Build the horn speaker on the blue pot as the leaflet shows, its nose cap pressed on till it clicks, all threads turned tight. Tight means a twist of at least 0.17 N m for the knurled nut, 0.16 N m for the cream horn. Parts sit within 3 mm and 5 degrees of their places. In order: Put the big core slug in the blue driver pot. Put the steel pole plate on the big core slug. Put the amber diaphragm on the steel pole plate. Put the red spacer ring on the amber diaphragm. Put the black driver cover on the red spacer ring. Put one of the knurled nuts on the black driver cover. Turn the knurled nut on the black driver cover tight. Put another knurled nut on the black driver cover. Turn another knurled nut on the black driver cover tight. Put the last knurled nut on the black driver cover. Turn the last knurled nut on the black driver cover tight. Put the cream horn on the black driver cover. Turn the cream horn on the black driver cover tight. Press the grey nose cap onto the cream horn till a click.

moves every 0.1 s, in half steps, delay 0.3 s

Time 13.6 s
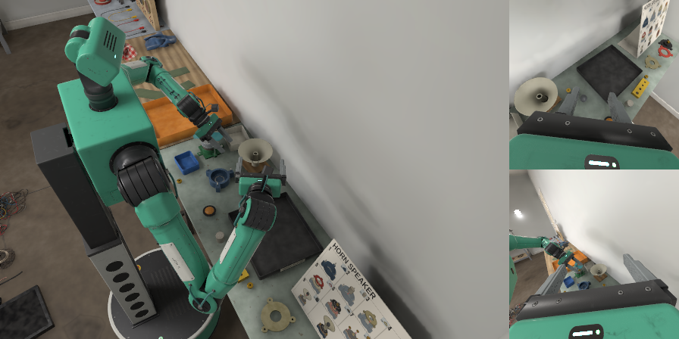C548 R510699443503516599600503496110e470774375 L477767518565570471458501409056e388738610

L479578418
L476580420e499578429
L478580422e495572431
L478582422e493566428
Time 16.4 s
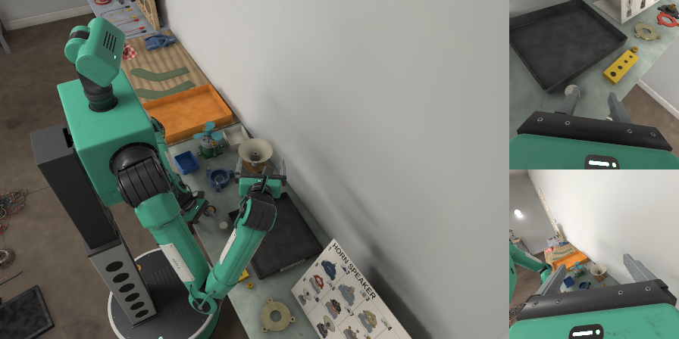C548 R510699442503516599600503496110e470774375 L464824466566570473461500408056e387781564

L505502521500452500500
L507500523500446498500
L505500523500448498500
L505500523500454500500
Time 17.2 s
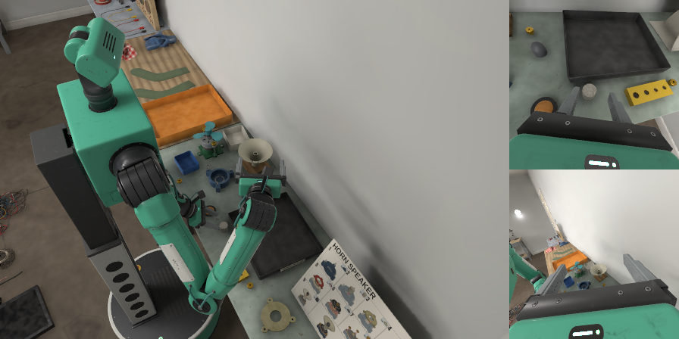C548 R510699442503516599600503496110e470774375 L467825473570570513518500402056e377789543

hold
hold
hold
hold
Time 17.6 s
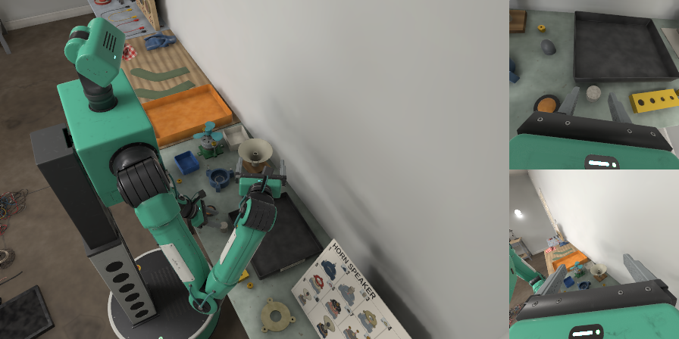C548 R510699442503516599600503496110e470774375 L468825475570570517524500403056e376789542

L498498500
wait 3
L506518501
L516536502
L522546503
L520546503
L516540504
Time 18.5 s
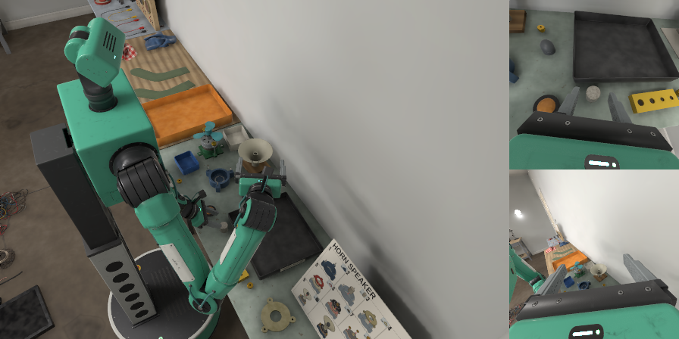C548 R510699442503516599600503496110e470774375 L469827475570570517524500403056e377789541

L510528503
L504514503
hold
hold
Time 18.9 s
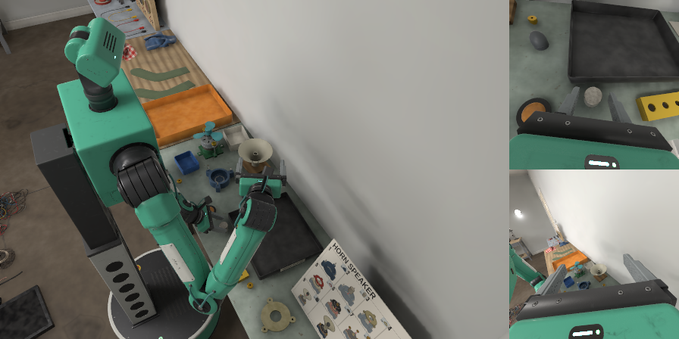C548 R510699442503516599600503496110e470774375 L473836476570570517524500403056e380789540

L498498500500502498460
L498498500500500498460
L498498502500500500460
L498498500500500500490
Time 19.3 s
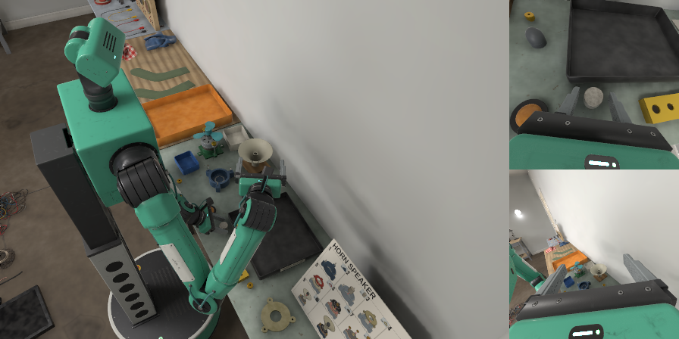C548 R510699442503516599600503496110e470774375 L474838476570569517523500403048e380789540

L498498500500500500490
L498498500500500500490
hold
hold
hold
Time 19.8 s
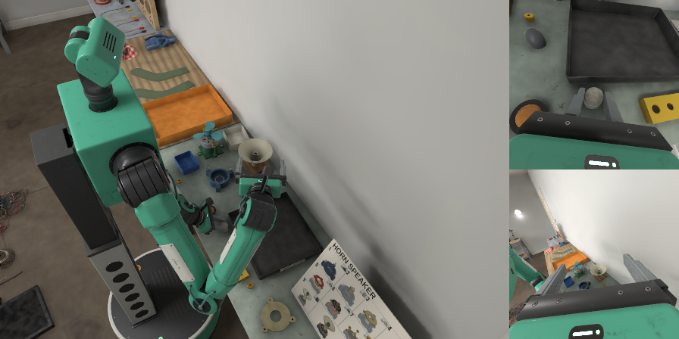C548 R510699442503516599600503496110e470774375 L474838476570569517523500403035e380789540

hold
L492478499
L488456500
L483434510
L479424523500498500500
L475424549500496500500
L476432573500496498500
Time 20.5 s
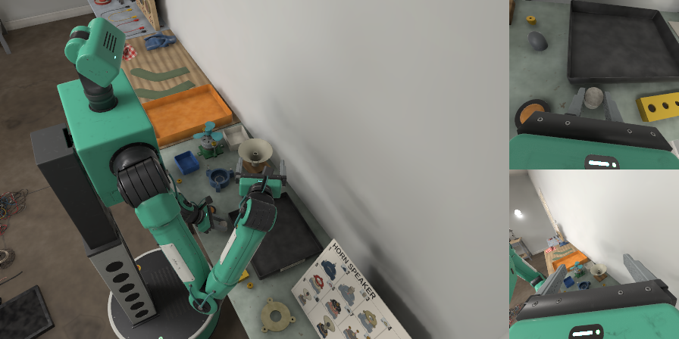C548 R510699442503516599600503496110e470774375 L473832476570570517523500403035e379789542

L476446592500494498500
L475456598500492498500
L474466601500492498500
L474472605502492500500
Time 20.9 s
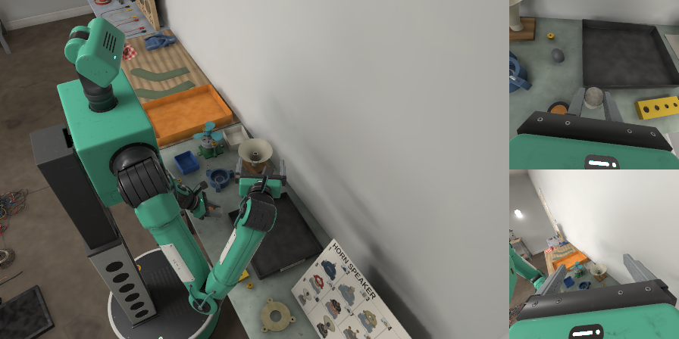C548 R510699442503516599600503496110e470774375 L468817487570570518525500403035e373786553

L474480605502492500500
L471486607500492500500
L471494607500494498500
L472504605500494498500
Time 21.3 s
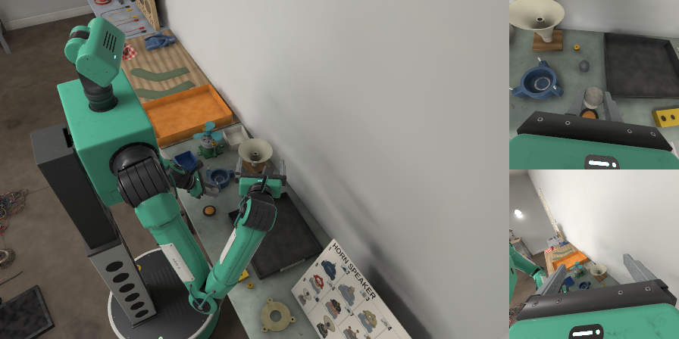C548 R510699442503516599600503496110e470774375 L463811508568570522531500405035e365780569

L475516598
L476524586502496500500
L482528562
L487524535
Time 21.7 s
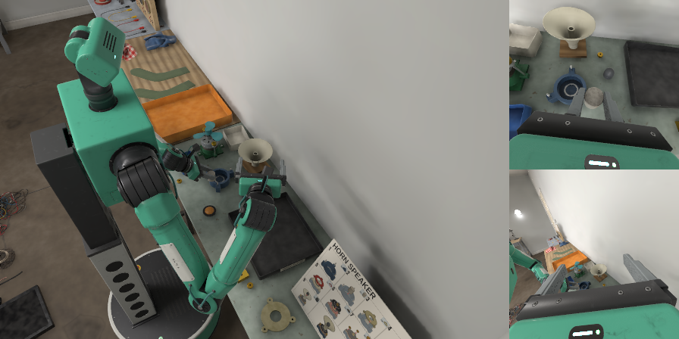C548 R510699443503516599600503496110e470774375 L457811530568569525535500406035e354768584

L494514515
hold
hold
hold
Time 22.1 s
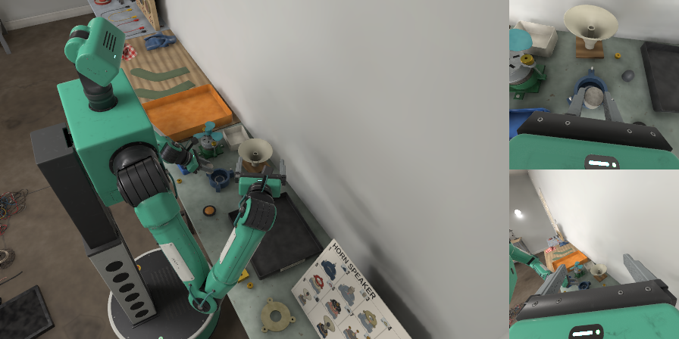C548 R510699443503516599600503496110e470774375 L454817542567569526536501407035e350763589

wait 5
L496496497
hold
L498498498
hold
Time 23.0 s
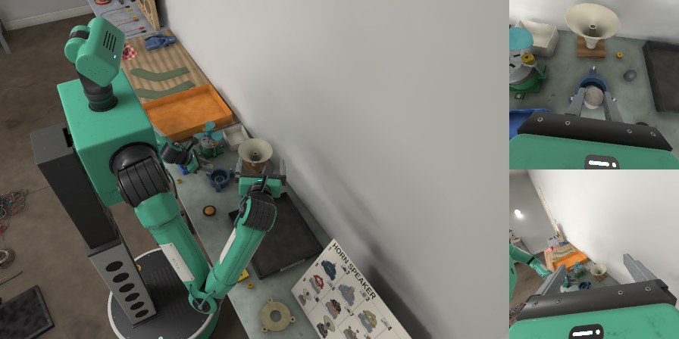C548 R510699443503516599600503496110e470774375 L454817542567569526536501407035e350763589

hold
L514510504
L529526510
L544542516
L546550516
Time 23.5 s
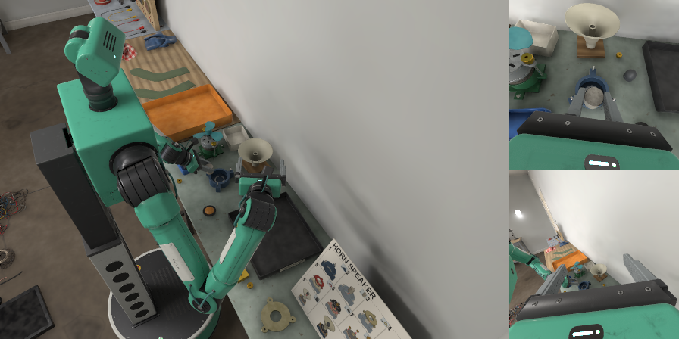C548 R510699443503516599600503496110e470774375 L455817541567569526536501407035e351764589

L531548510
L509542505
L498536500
L496530499
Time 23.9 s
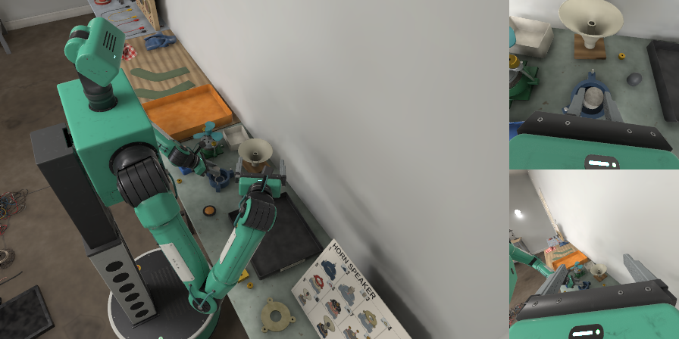C548 R510699443503516599600503496110e470774375 L464827545567569527536501407035e357767586

L496522499
L498514500
hold
hold
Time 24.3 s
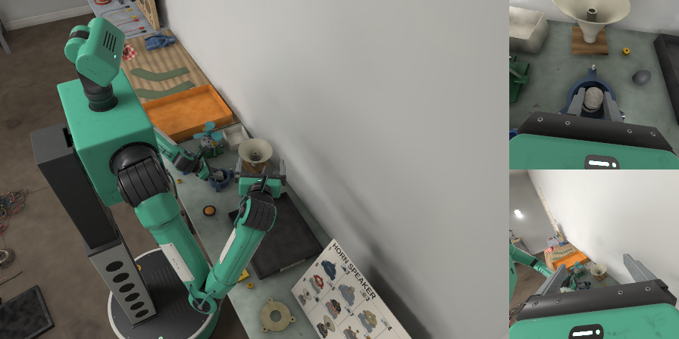C548 R510699442503516599600503496110e470774375 L464834545567569526536501407035e357769584

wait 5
L498498500497500496500
L498498500493500493500
L498498498493500491500
L498498498495500493500
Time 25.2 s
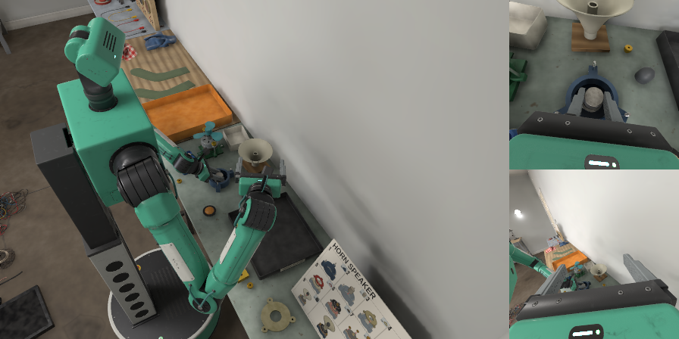C548 R510699443503516599600503496110e470774375 L464836545567569526536500407035e357769584

hold
L500502498498500498510
L500502498498500498509
hold
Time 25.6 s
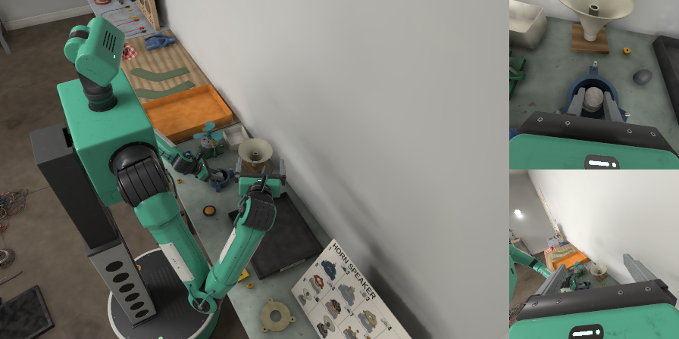C548 R510699443503516599600503496110e470774375 L464835545571567524536495407035e355768584

hold
hold
hold
hold
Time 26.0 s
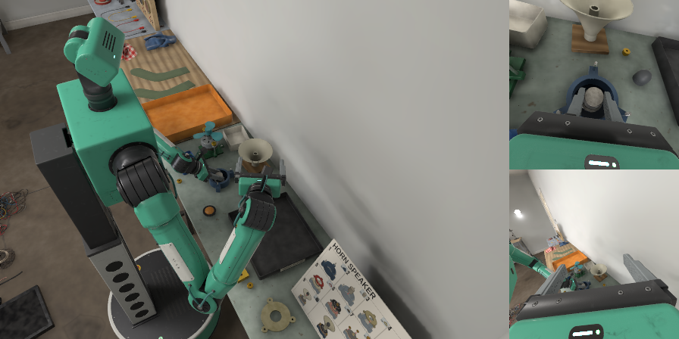C548 R510699443503516599600503496110e470774375 L464835545571566524536495407035e355768584

hold
hold
hold
L496494499
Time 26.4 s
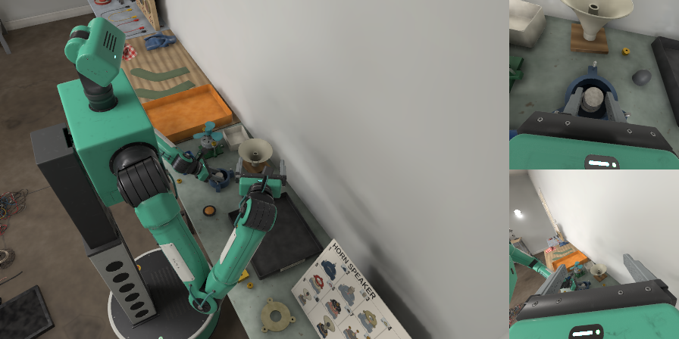C548 R510699442503516599600503496110e470774375 L465836545571566523536494407044e355769584

L492474499
L488450498
L483424510
L477408521
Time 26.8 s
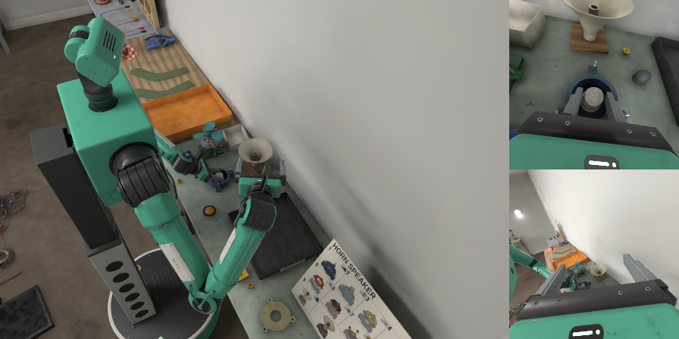C548 R510699443503516599600503496110e470774375 L464835545571566523536494407044e354768585

L472400541
L469404552
L465408566
L462418574
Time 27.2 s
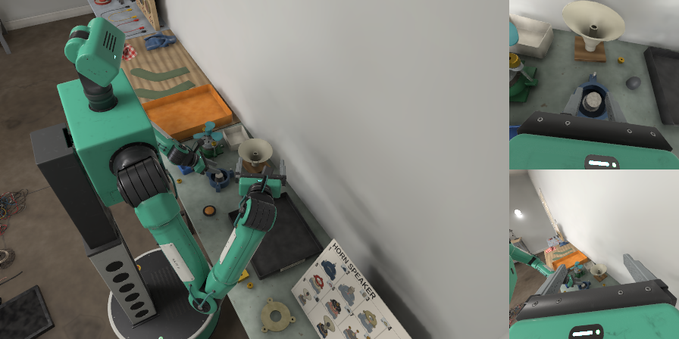C548 R510699442503516599600503496110e470774375 L460819547571566523536494407044e350759593

L459434581
L459454581
L467476566
L476496545
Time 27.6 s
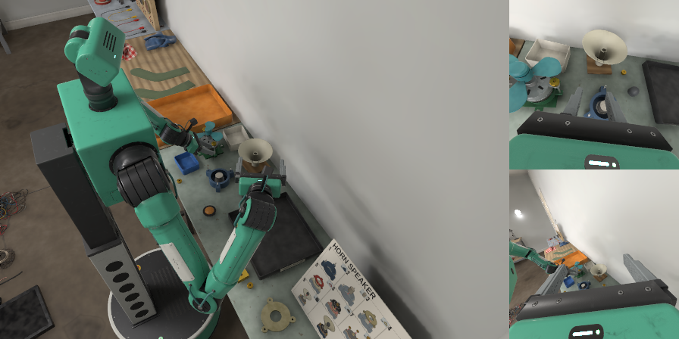C548 R510699443503516599600503496110e470774375 L453801562571566523536494407044e341740605

L487502522
hold
hold
hold
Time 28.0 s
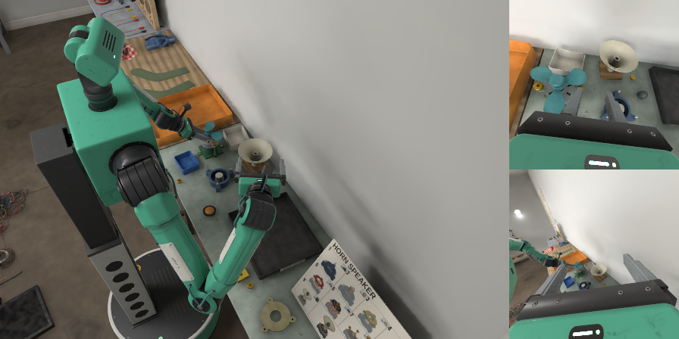C548 R510699443503516599600503496110e470774375 L447797574571566523536494407044e335727609

hold
R498498500502500502500
R501498504505500505500e492504503
R505500509511500508500e485508504
R509500511515502510500e479512503
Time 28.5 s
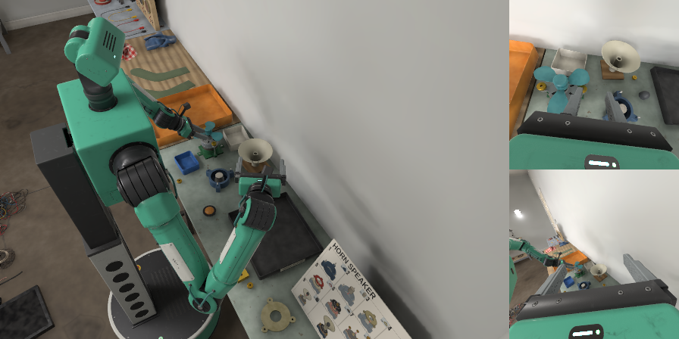C548 R510699443503516599600503496110e470774375 L447797574571566523536494407044e335727609

R510500513518504515500e475514505
R514500516522504519500e469516508
R520504519527504522500e460518509
R526506520529506524500e454518510
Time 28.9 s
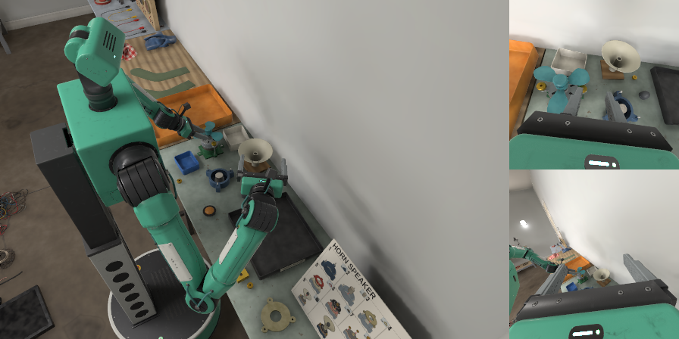C548 R512699446504504600599513496110e466776375 L447797574571566523536494407044e335727609

R532512516532510529500e446520511
R537518513536512533500e440520512
R541528512537516537500e434522513
R548536506539520542500e428520512
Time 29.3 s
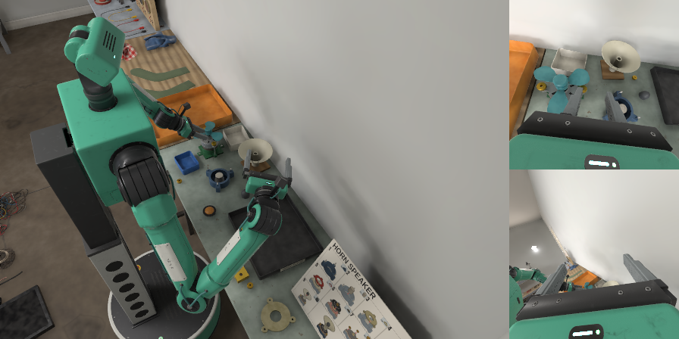C548 R518700450509487599595530496110e457780377 L447797575571566523536494407044e336727609

R552550501539524544500e421516514
R553566495540526548500e415514515
R552582489540530550500e411510514
R551600481537536551500e407506514
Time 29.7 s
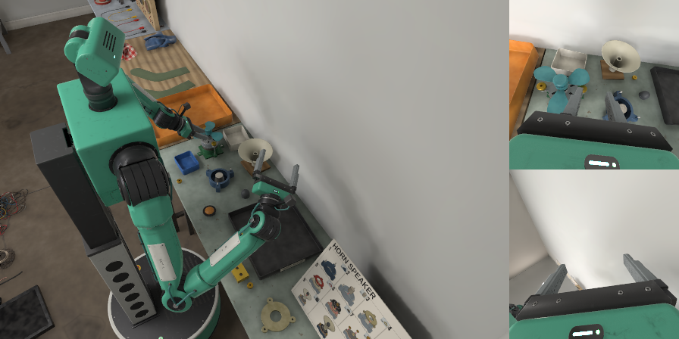C548 R528708452528466590582557496110e442784380 L447797574571566523536494407044e336727609

R544612472534540549500e410500512
R535620462530544548500e414496511
R526622453526548546500e420492507
R518620444520550543500e431488503
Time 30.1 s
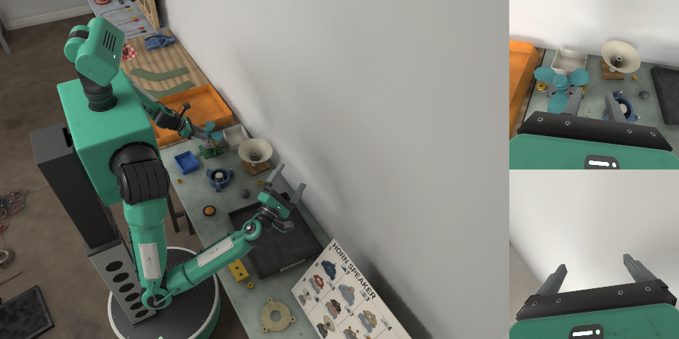C548 R539728449561461568555583498110e423785383 L447797575571566523536494407044e336727609

R509616435511554540500e444486496
R504606428503554537500e459486490
R498602425495554536500e474488484
R490596422489552537500e482490483
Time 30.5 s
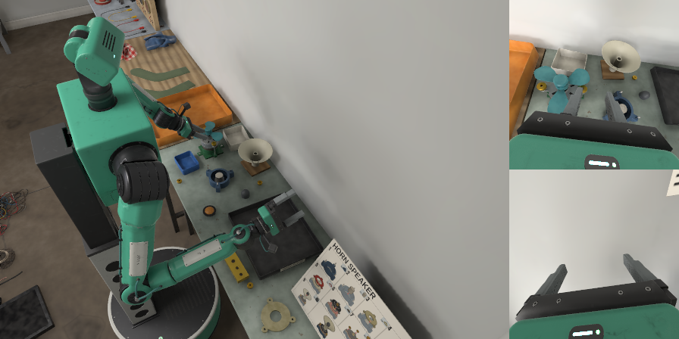C548 R543753438590477536526597497110e408783385 L447797575571566523536494407044e336727609

R482592423483548540500e488492482
R471590428480544542500e494492483
R461592430475540547500e496492483
R450592437475536551500e498494486
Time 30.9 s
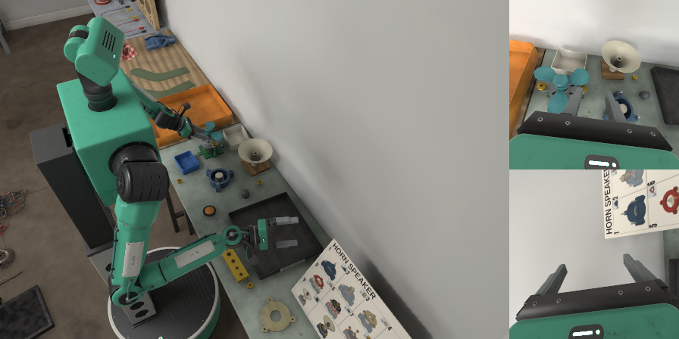C548 R541774423600504501497599486110e403781382 L447797575571566523536494407044e336727609

R439588443475530553500e498494486
R428586450476526555500e498494486
R423578455476522555500e498494488
R417572461478518556500e499496490
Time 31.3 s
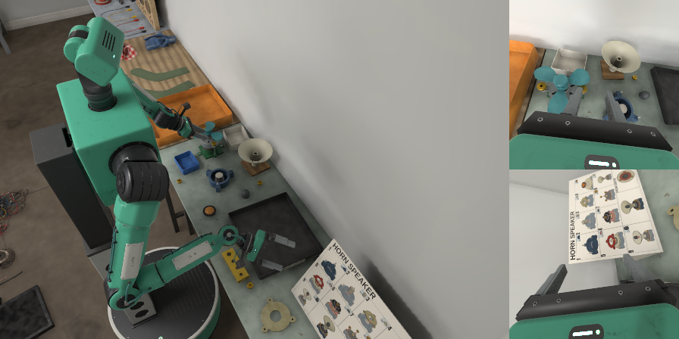C548 R530796409587538470454584473110e402780378 L447797575571566523536494407044e336727609

R416564466480514556500e497496490
R415554472483510554500e499496490
R416544477483508550500e499496492
R420534481486506547500e499496492
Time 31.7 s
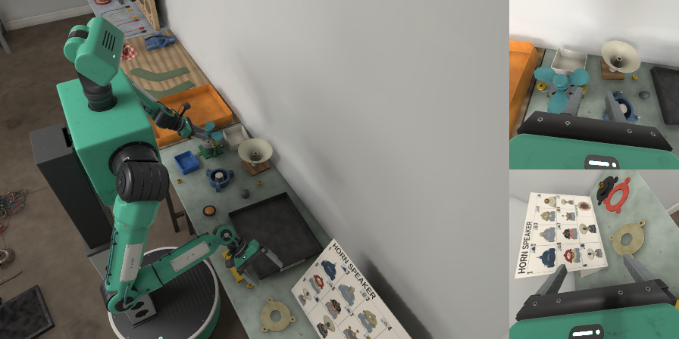C548 R515809402566560455425559469110e401778375 L447797575571566523536494407044e336727609

R426526482486504543500e499496494
R433520485489502539500e499496494
R443516488491502533500e501498496
R451510491494502527500e501500496
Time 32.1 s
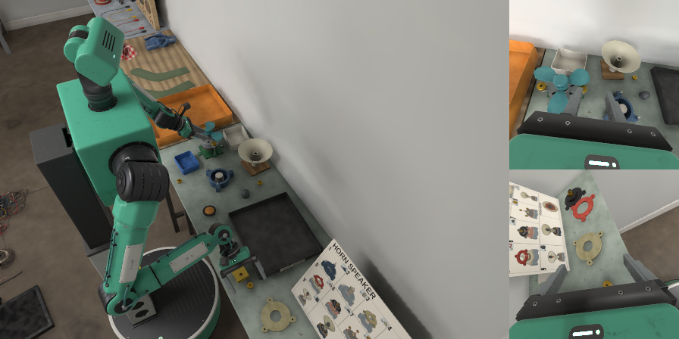C548 R498817398541572445409526467110e401777373 L447797575571566523536494407044e336727609

R461508493495502524500e500500498
R471504494496500518500
R482502496499500510500
R490502497499500504500
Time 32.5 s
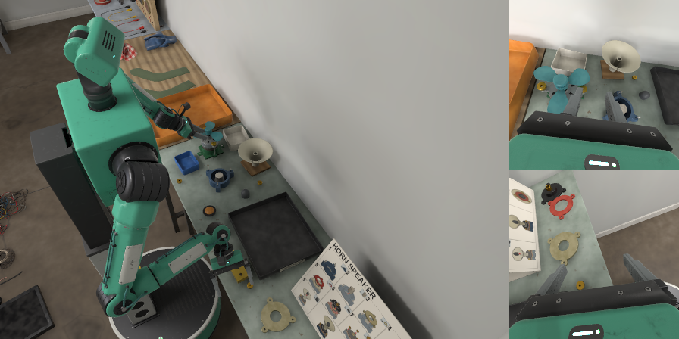C548 R488819396525576440406505467110e400777372 L447797575571566523536494407044e336727609

R496500497
hold
hold
hold
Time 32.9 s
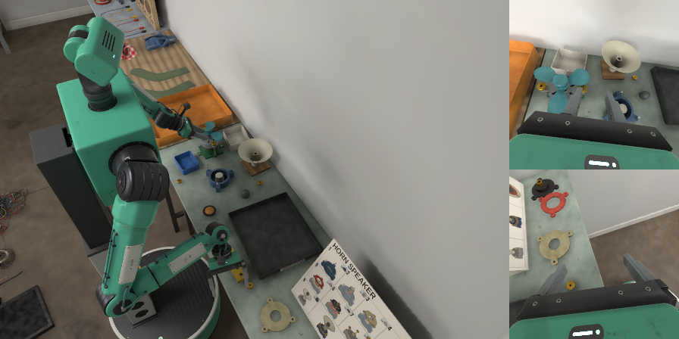C548 R486820396521576439406500467110e400776372 L447797575571566523536494407044e336727609

hold
R499498496
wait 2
R503500496
R521506491
R546512486
R573520480
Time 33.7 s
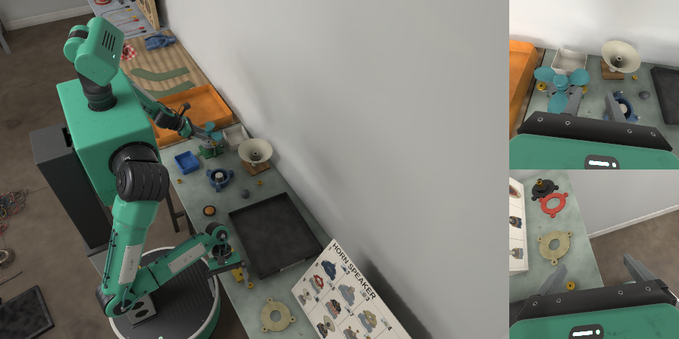C548 R486820396521576439406500467110e400776372 L447797575571566523536494407044e336727609

R588528476
R594532474
R596534475
R592532476
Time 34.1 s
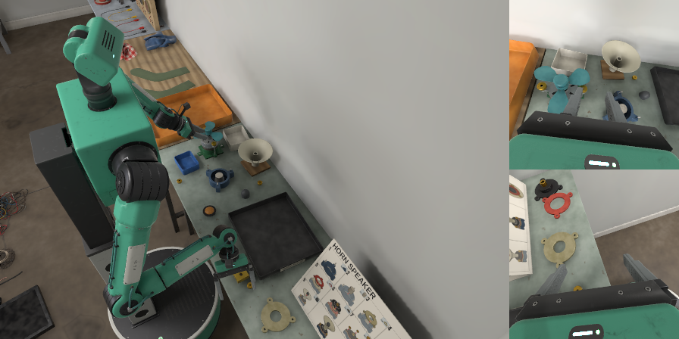C548 R497823393521576439406500467110e411780373 L447797575571566523536494407044e336727609

R584530477
R563522482
R540514487
R519506494
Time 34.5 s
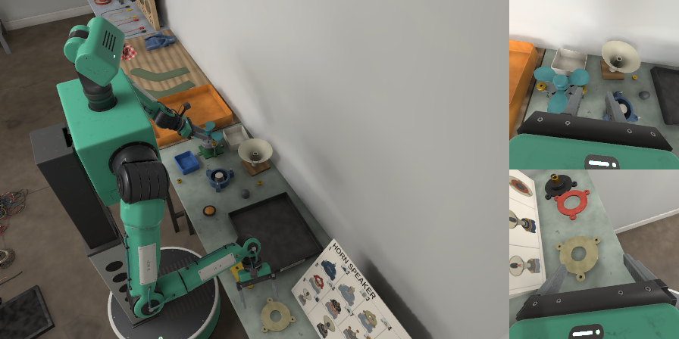C548 R517830388521576439405500467110e426783375 L447797575571566523536494407044e336727609

hold
R498498500
hold
hold
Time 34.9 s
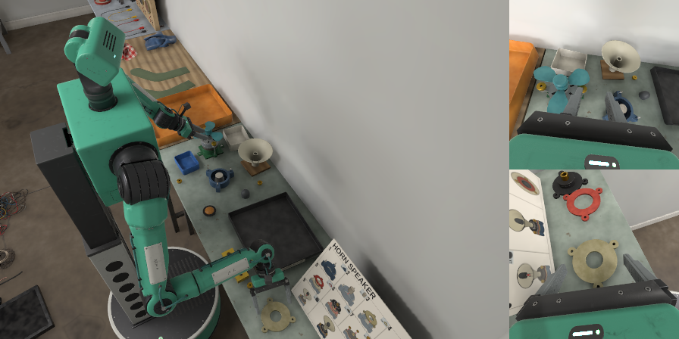C548 R525832386521576439405500467110e431783375 L447797574571566523536494407044e336727609

hold
hold
R502516486
R505530476500500502500
R508536473
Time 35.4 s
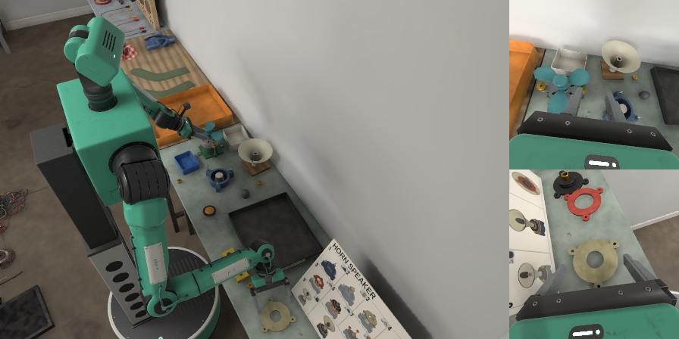C548 R524832386521576439406500467110e431783375 L447797575571566523536494407044e336727609

R507532479502500500500
R504526484
R502520488
R501510494
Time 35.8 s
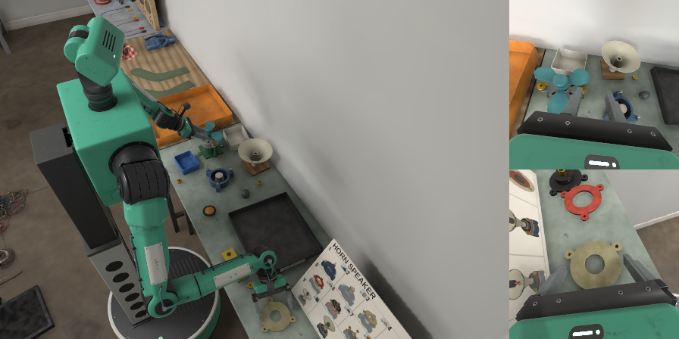C548 R526839381521577439406499467110e432783374 L447797574571566523536494407044e336727609

hold
hold
R498500498500500500460
R498500498500500500460
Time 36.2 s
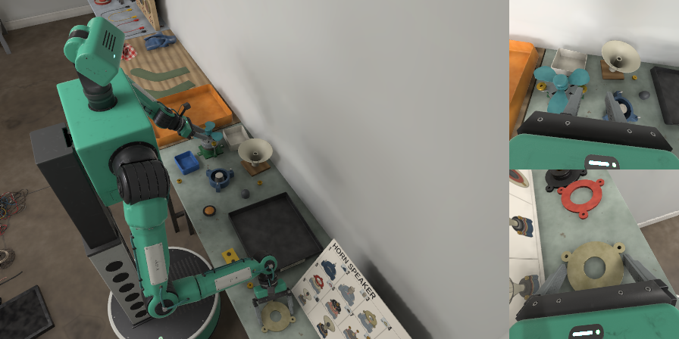C548 R526842380521577440405500467110e432782374 L447797575571566523536494407044e336727609

R498500498500500500460
R498500498500500500490
R498500498500500502490
R498500498500500502490
hold
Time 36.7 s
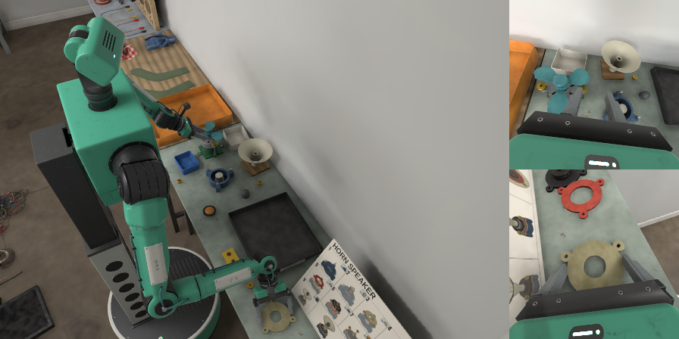C548 R526842380521577440406500467106e432782374 L447797575571566523536494407044e336727609

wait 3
R497476504
R492452511500496502500e492500497
R477436535500486500500
R458436559498474498500
R448440574498466498500
R450448572500462498500
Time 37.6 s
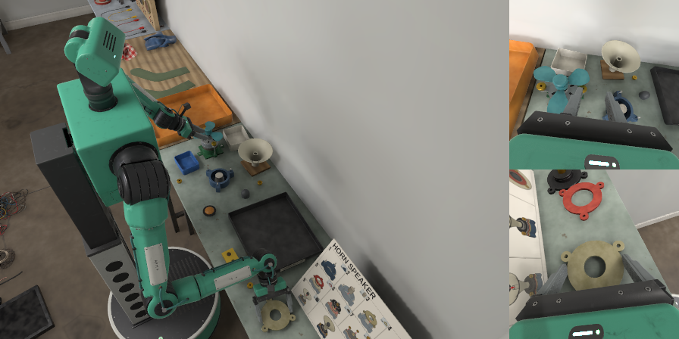C548 R525836382521577440406499465106e429782373 L447797574571566523536494407044e336727609

R454458569500462500500
R461466565500462500500
R463470566500460500500
R465472566500460500500
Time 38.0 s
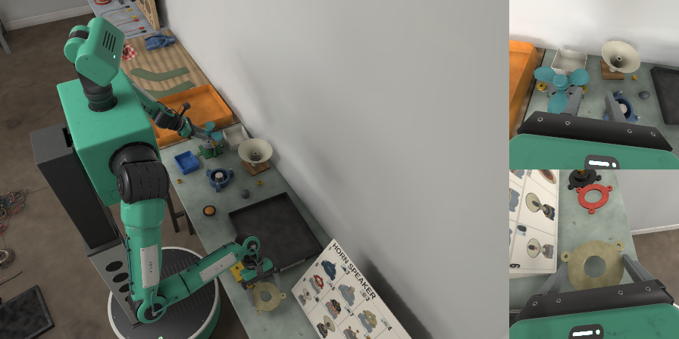C548 R515825397536577447418500443106e421779367 L447797575571566523536494407044e336727609

R467476564500462498500e490488483
R467480564500462498500e494490485
R469482564500460500500e500490484
R471482563500460500500
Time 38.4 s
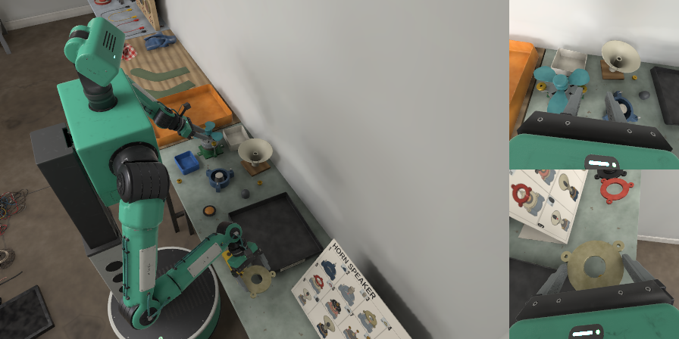C548 R508820410549577459437499423106e419776362 L447797574571566523536494407044e336727609

R474484561500462500500
R474486561500462500500
R474488561502462500500
R474488561502462498500
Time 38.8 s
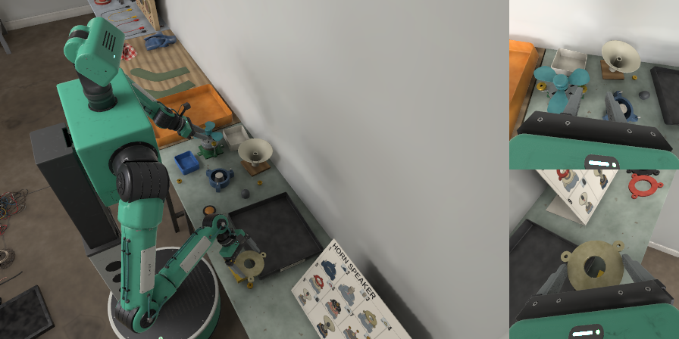C548 R501817424559577475461499408106e420774359 L447797575571566523536494407044e336727609

R474490561500460498500
R474490561500460500500
R474490561500462500500
R474490561502462500500e522502501
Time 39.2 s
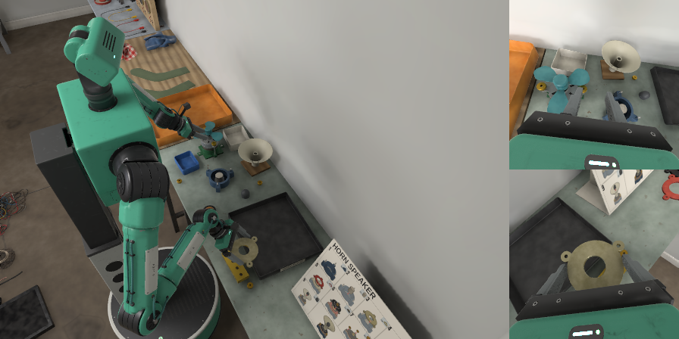C548 R496815437564577492488500401106e424772356 L447797575571566523536494407044e336727609

R474490561502462500500e522502503
R474492559500462500500
R474492559500462498500
R472494561500460498500
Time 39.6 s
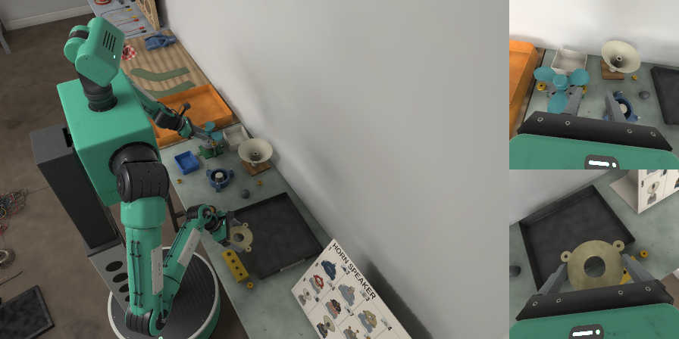C548 R490814450563577510517500401106e429773356 L447797575571566523536494407044e336727609

R473492563502460500500
R473492563502460500500
R473494563500462500500
R471496563500462500500e535512525
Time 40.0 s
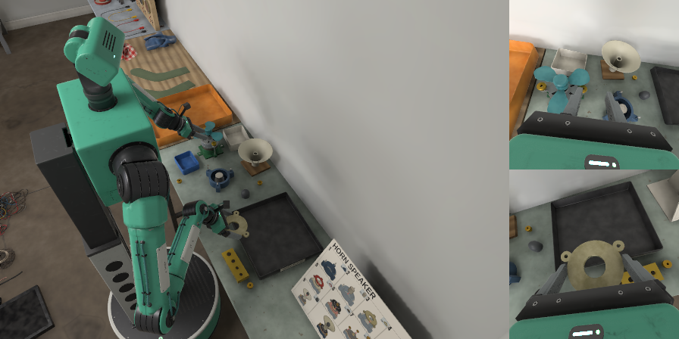C548 R485813463558577527544499410106e437773358 L447797575571566523536494407044e336727609

R471496565502462500500
R469496566502460500500
R471498567500460498500
R473500569500460500500
